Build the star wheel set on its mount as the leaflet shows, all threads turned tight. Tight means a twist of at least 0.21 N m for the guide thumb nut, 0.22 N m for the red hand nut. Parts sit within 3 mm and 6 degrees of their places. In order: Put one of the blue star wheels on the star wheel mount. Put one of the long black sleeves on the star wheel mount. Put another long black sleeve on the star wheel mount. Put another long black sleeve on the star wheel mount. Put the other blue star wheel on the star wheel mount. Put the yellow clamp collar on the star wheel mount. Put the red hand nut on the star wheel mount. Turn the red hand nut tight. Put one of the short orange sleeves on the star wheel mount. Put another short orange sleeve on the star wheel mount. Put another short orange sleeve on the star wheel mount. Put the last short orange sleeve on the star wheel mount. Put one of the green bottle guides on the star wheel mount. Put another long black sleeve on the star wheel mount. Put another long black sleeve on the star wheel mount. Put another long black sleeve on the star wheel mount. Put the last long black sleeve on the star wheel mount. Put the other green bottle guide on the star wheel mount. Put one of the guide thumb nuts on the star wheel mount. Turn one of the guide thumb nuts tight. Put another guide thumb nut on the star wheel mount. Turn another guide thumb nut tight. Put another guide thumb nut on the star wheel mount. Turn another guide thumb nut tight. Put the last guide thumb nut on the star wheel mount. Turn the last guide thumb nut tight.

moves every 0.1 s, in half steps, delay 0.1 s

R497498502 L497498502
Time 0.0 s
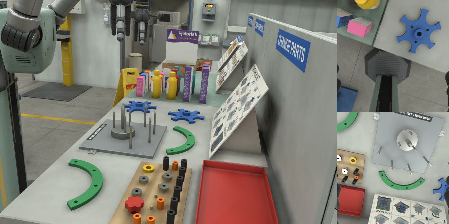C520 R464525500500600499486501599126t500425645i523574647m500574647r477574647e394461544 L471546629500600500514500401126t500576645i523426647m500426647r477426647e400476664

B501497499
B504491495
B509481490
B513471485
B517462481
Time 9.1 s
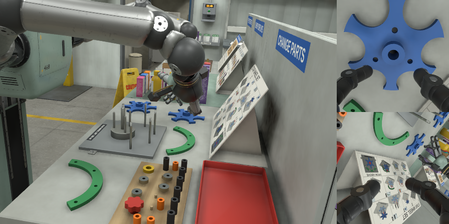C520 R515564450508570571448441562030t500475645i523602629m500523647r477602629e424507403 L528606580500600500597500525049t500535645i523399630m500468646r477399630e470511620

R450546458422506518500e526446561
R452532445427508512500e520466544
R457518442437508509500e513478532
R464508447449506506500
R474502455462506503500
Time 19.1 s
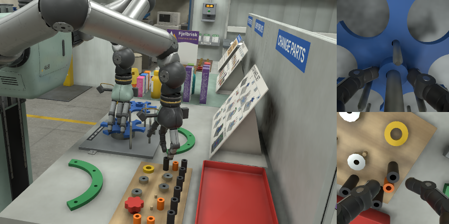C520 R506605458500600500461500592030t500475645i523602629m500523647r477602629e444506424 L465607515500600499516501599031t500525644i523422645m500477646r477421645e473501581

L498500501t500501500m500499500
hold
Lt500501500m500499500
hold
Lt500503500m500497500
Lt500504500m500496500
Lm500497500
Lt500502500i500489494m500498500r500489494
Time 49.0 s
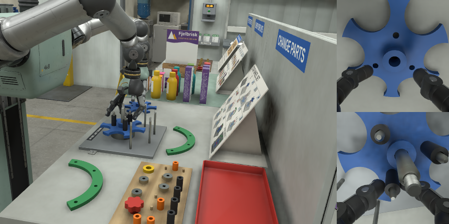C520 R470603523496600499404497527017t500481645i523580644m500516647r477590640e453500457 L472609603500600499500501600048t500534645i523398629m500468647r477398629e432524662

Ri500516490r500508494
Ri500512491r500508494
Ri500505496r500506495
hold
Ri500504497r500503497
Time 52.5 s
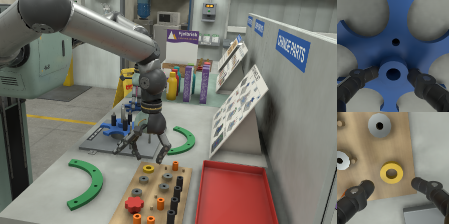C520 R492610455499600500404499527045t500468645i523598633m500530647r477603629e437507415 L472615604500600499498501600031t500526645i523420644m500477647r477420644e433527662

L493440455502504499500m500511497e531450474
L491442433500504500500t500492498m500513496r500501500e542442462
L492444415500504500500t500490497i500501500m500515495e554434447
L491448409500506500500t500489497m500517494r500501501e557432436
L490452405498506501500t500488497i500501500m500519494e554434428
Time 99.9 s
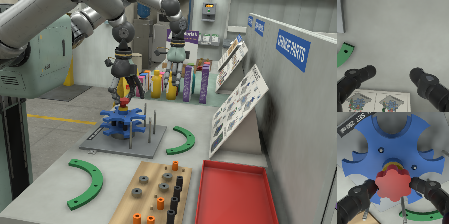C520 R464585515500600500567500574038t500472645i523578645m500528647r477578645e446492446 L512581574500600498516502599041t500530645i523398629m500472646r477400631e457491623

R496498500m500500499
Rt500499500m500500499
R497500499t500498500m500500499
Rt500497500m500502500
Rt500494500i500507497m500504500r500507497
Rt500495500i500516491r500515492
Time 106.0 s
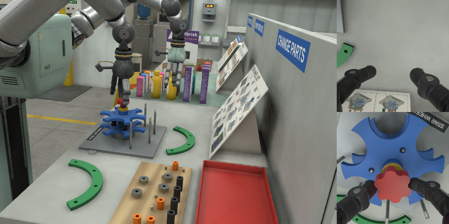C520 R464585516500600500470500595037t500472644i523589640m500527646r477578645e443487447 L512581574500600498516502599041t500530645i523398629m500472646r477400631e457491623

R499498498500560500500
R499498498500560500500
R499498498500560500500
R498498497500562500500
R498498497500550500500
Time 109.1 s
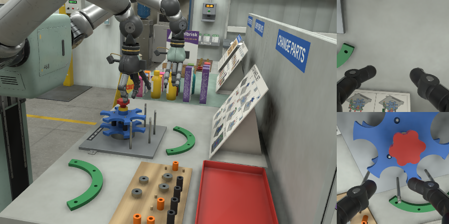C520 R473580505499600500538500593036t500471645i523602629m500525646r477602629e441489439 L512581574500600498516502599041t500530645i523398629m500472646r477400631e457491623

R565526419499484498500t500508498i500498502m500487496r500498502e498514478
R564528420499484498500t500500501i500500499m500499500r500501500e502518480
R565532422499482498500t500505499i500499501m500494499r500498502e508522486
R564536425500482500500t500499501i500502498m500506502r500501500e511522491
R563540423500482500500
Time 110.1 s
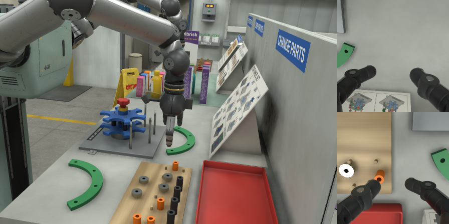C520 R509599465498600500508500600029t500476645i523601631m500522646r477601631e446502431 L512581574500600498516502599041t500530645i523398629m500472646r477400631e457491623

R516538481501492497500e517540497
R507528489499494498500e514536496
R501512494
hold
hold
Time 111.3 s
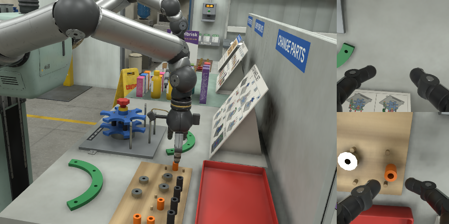C520 R513608460499600500501500600029t500476645i523601631m500523646r477601631e449510430 L512581574500600498516502599041t500530645i523398629m500472646r477400631e457491623

hold
R497514495
R496530490t500502500i500502498m500499500r500502498
R496534493t500505500m500496500
R498526497
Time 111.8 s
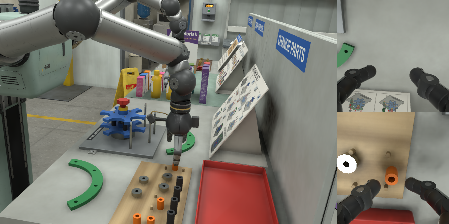C520 R513611459499600500501500600029t500476645i523601631m500522646r477601631e449512429 L512581574500600498516502599041t500530645i523398629m500472646r477400631e457491623

R497516499t500505500m500496500r500502498
Rt500505500m500496500
Rm500496500
Rt500502499r500502498
Rt500504499i500499500m500493498r500499500
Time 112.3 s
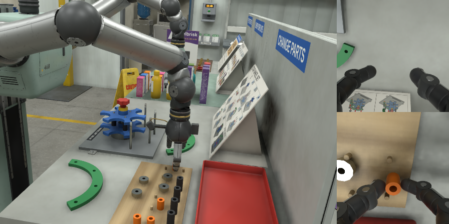C520 R513615459499600500501500600016t500483645i523600631m500517646r477600631e450514429 L512581574500600498516502599041t500530645i523398629m500472646r477400631e457491623

Ri500497502m500494498r500497502
R498494501t500504499i500497503r500497503
R498474501500496500500t500504499i500499501m500495498r500499501
R494450501500488500500i500499500r500499500
R481434512500464500500
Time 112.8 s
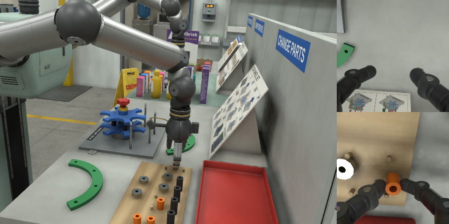C520 R513613459499600500500500600013t500484645i523595636m500515646r477595636e449513429 L512581574500600498516502599041t500530645i523398629m500472646r477400631e457491623

R467432523500440500500i500499501r500499501
R455434533500430500500i500495503r500495503e475442506
R444442539501426502500e474444507
R439450545501426502500i500498501r500498501e474452507
R436456549500426500500i500497501r500497501e474456507
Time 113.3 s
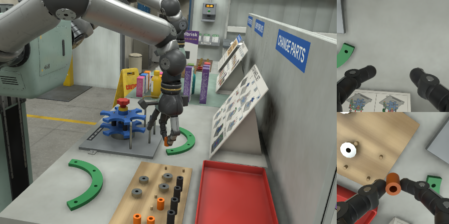C520 R504597466500600500450500586013t500484645i523589639m500515646r477589639e443499429 L512581574500600498516502599041t500530645i523398629m500472646r477400631e457491623

R436460549500428500500
R435464550501426502500
R434470548501428502500
R432474549500428500500
R439482545500436500500e484472517
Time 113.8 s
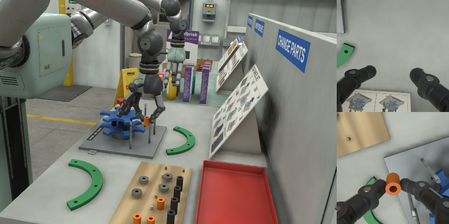C520 R487587479500600500406500534013t500484645i523586640m500515646r477586640e435488430 L512581574500600498516502599041t500530645i523398629m500472646r477400631e457491623

R447492540501446502500
R462510526499462503500
R480520513501476502500
R492516505501488502500
hold
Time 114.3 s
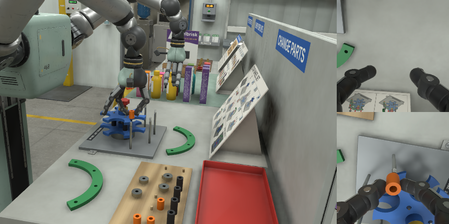C520 R475587488499600499401499490013t500484645i523586640m500515646r477586640e433484432 L512581574500600498516502599041t500530645i523398629m500472646r477400631e457491623

hold
hold
R497504499498500501500
R497510499
R497512499498500501500
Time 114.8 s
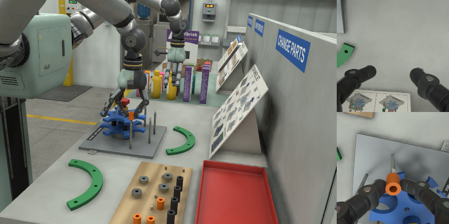C520 R475588488498600499401498488013t500484645i523586640m500515646r477586640e434484433 L512581574500600498516502599041t500530645i523398629m500472646r477400631e457491623

R497508499
R499506498
R497508499
R497508499
R497506499
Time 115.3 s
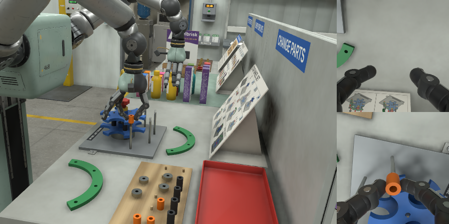C520 R475591488498600498401498488013t500484645i523586640m500515646r477586640e435486434 L512581574500600498516502599041t500530645i523398629m500472646r477400631e457491623

R497504499
hold
hold
hold
R499508498t500506498i500498501m500491497r500498501
R499520498t500507497i500497502m500490496r500497502
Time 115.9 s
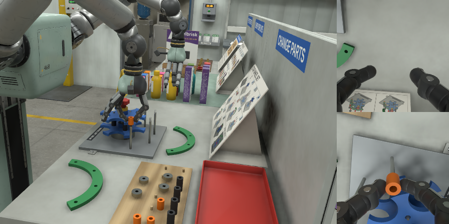C520 R475592488498600498401498488013t500484645i523586640m500515646r477586640e436486434 L512581574500600498516502599041t500530645i523398629m500472646r477400631e457491623

R497532499i500496502r500496502
R497538499i500496502m500490496r500496502
R497540499i500496503r500495503
R497542499i500496502e520520509
R497542499
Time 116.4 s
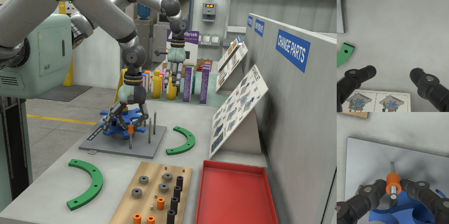C520 R475601488498600498401498488012t500485644i523582643m500515646r477581643e440491434 L512581574500600498516502599041t500530645i523398629m500472646r477400631e457491623

R497542499
R497542499
R499540498
R499528498
R497516499t500505498i500499501m500492497r500499500
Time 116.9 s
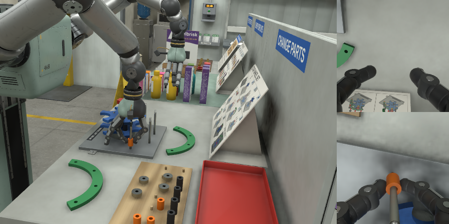C520 R475613488498600498401498488012t500485644i523578644m500515646r477579645e445497435 L512581574500600498516502599041t500530645i523398629m500472646r477400631e457491623

Rt500502499i500499500m500497499
Rt500499500i500500499m500501500r500501500
Ri500501500r500501500
Rt500499500i500501500m500501500
Rt500499500m500501500
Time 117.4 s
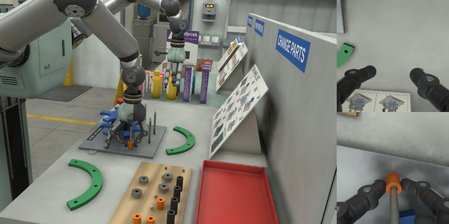C520 R475615488498600498401498488015t500484644i523578644m500516646r477579645e446499435 L512581574500600498516502599041t500530645i523398629m500472646r477400631e457491623

Rt500496500i500501499m500503500r500501499
Rt500496500m500503500
Rt500496500i500508496r500508496
Ri500515492m500502500r500513493
Rt500498500i500513492r500514492
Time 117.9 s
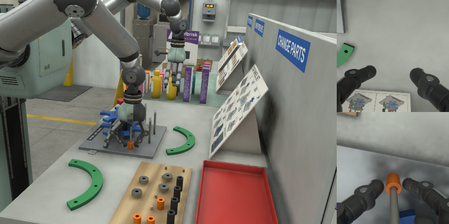C520 R475615488498600498401498488022t500479644i523583642m500520646r477584642e446499435 L512581574500600498516502599041t500530645i523398629m500472646r477400631e457491623

Ri500512492r500513491
Ri500509493r500510492
Rr500507494
Ri500505496r500505496
R497494499
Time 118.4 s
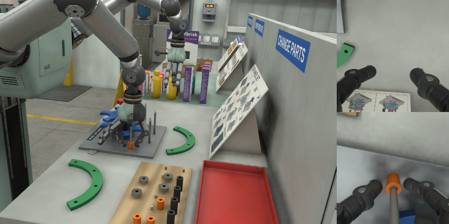C520 R475615488498600498401498488025t500478644i523599631m500521646r477600631e446499435 L512581574500600498516502599041t500530645i523398629m500472646r477400631e457491623

R497468499
R497438499i500501499
R497414499e466450498
R500404496t500497500m500502500e458446498
R504416476500496500500
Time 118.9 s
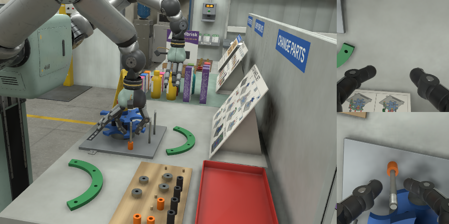C520 R475600488498600498401498488025t500478644i523602629m500521646r477603629e441492434 L512581574500600498516502599041t500530645i523398629m500472646r477400631e457491623

R510436451500490500500
R517470421501484502500
R521500402501482502500e479526440
R522514395500480500500e488550427
R522518395500480500500e484544437
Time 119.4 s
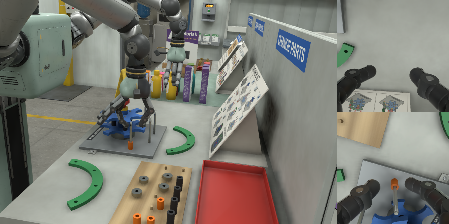C520 R479591470498600499403498476030t500475645i523602629m500522646r477603629e430488424 L512581574500600498516502599041t500530645i523398629m500472646r477400631e457491623

R522520395500480500500e482538448
R522522395499480498500e482540452
R521522397499480498500
R522522395500478500500
R523522396500478500500e491536470
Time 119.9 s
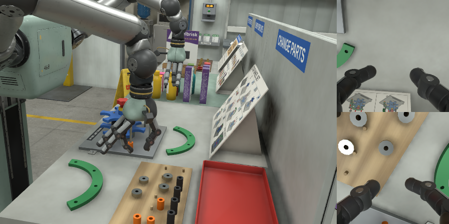C520 R486597441498600500409498458030t500475645i523602629m500523646r477603629e425499409 L512581574500600498516502599041t500530645i523398629m500472646r477400631e457491623

R523524396499480498500
R523526396499480498500
R523522396499480498500e502534485
R520522403499480498500
R519522410500482500500e513532494
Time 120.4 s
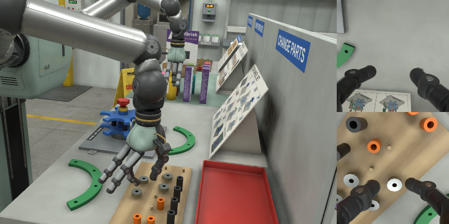C520 R493603412499600500419499441030t500475645i523602629m500523646r477603629e423507402 L512581574500600498516502599041t500530645i523398629m500472646r477400631e457491623

R516518424500484500500e515532498
R513516433499486498500
R510512449499490498500
R506508461499492498500
R503502479
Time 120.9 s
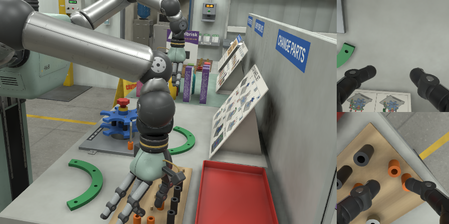C520 R497608394499600501428500431030t500475645i523602629m500523646r477603629e426514401 L512581573500600498516502599041t500530645i523398629m500472646r477400631e457491623

hold
hold
hold
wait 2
R498498504
hold
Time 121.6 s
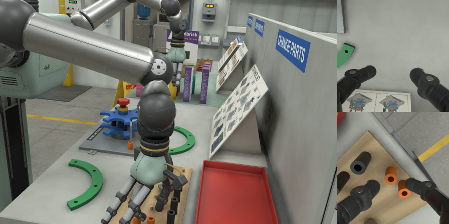C520 R498609392500600500428500430030t500475645i523602629m500523646r477603629e426514401 L512581573500600498516502599041t500530645i523398629m500472646r477400631e457491623

hold
hold
R499510506
R500520507
R499524506e512524500
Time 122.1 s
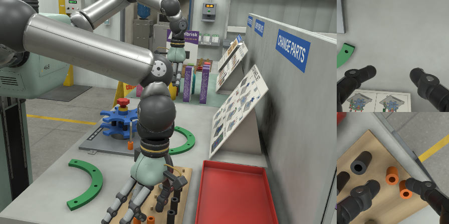C520 R498610393499600500428500430030t500475645i523602629m500523646r477603629e426515401 L512580573500600498516502599041t500530645i523398629m500472646r477400631e457491623

R499520503t500501500m500499500e508526497
R496516500t500504500m500496500
R496508500
R498502501t500504500m500496500
R499500503t500504500m500496500
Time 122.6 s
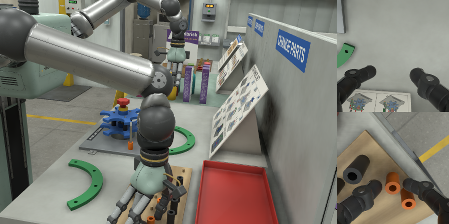C520 R498615393499600500428500430023t500478644i523602629m500519646r477603629e427519400 L512581573500600498516502599041t500530645i523398629m500472646r477400631e457491623

Rt500504500m500496500
Rt500504500m500496500
Rt500501500m500499500
Rt500503499i500498502m500494498r500498502
R497494502i500496504r500495504
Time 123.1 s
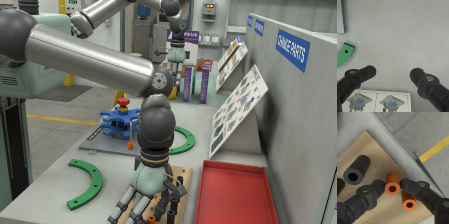C520 R498615393500600500428500430016t500482645i523602629m500516647r477603629e427519400 L512581573500600498516502599041t500530645i523398629m500472646r477400631e457491623

R498474504500498500500t500504499i500494505m500494498r500494505
R497452511i500494505r500495504
R495448541500492500500i500494505r500494505
R492454571500486500500i500493505r500494504
R492460590500484500500r500496503
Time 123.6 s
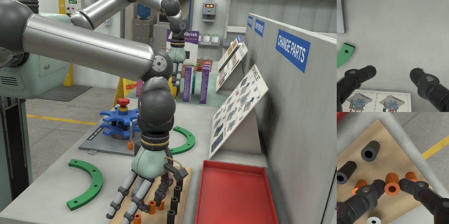C520 R497607399500600500432500427014t500483644i523595636m500514646r477595636e425515401 L512580573500600498516502599041t500530645i523398629m500472646r477400631e457491623

R491462600500484500500
R491466602501482502500i500497502r500498501
R492468604501482502500i500496502r500499501
R491470602500482500500e522476528
R492472604500482500500r500499500e523464537
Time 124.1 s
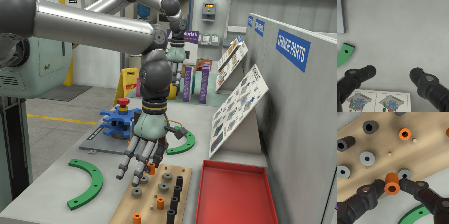C520 R495597425499600500444499417014t500483644i523587640m500514646r477591638e426509404 L512581573500600498516502599041t500530645i523398629m500472646r477400631e457491623

R491474607501482502500r500502498e526460545
R490474605501482502500r500502499e527468544
R490474605500482500500r500497501e529476543
R492474604502482499500r500496502e531480546
R491476607503482501500e531480554
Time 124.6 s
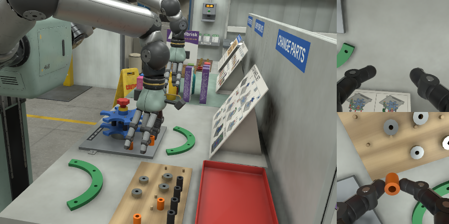C520 R493591454499600499459499409014t500483644i523586641m500514646r477589639e432500414 L512581574500600498516502599041t500530645i523398629m500472646r477400631e457491623

R491478607501482502500r500498501e528468565
R492480604500482500500e526466569
R491480602502482499500
R489484596502484499500
R492488590500486500500
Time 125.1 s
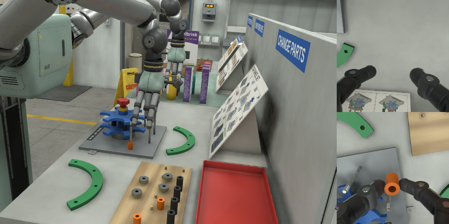C520 R491585482499600500475499403014t500483644i523586641m500514646r477587640e439493430 L512581574500600498516502599041t500530645i523398629m500472646r477400631e457491623

R493492580500486500500
R494498565501488502500
R495510545503492501500
R495518526502496499500
R498512508
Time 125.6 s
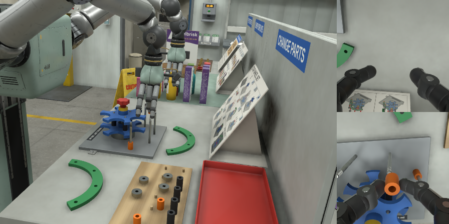C520 R490586501499600499485499401014t500483644i523586641m500514646r477587640e445492443 L512581574500600498516502599041t500530645i523398629m500472646r477400631e457491623

hold
hold
hold
R497498499500498500500
R497500499
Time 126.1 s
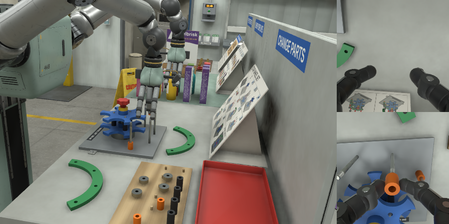C520 R490587501499600500485499401014t500483644i523586641m500514646r477587640e446493444 L512581574500600498516502599041t500530645i523398629m500472646r477400631e457491623

R496506498499500498500
R494510499
R496510498
R497508499
R497506499
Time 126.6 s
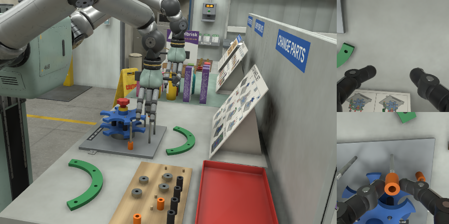C520 R490589501500600499486499401014t500483644i523586641m500514646r477587640e446494444 L512581574500600498516502599041t500530645i523398629m500472646r477400631e457491623

R497506499
R496508498
R496508498
hold
hold
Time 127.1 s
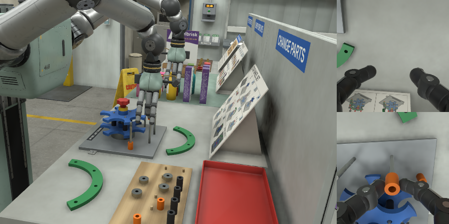C520 R490592501500600499486499401014t500483644i523586641m500514646r477587640e447495444 L512581574500600498516502599041t500530645i523398629m500472646r477400631e457491623

hold
hold
hold
R498498497
hold
R498500497
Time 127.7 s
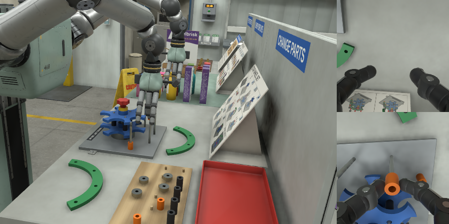C520 R490591501500600499486499401014t500483644i523586641m500514646r477587640e447495444 L512581574500600498516502599041t500530645i523398629m500472646r477400631e457491623

hold
hold
R496508498t500505498m500493498
R499520498t500507498i500497502m500491497r500496502
R499532498i500495503r500494503
